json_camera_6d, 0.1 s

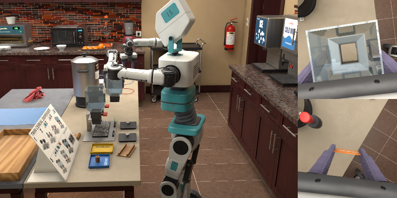R -169 -205 2622, -8 87 49, 92 -13 38, 63. L -244 -94 2339, -2 79 61, 100 -1 4, 110. Base. Camera 1713, 0 -95 -32
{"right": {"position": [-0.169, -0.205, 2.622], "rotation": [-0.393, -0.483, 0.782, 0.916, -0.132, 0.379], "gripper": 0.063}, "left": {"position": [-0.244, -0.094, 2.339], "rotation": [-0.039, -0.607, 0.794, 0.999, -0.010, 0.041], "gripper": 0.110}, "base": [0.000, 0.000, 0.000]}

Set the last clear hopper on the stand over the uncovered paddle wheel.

{"right": {"position": [-0.169, -0.205, 2.622], "rotation": [-0.394, -0.483, 0.782, 0.916, -0.132, 0.379], "gripper": 0.057}, "left": {"position": [-0.271, -0.118, 2.288], "rotation": [-0.040, -0.605, 0.795, 0.999, -0.012, 0.042], "gripper": 0.102}, "base": [0.000, 0.000, 0.000]}
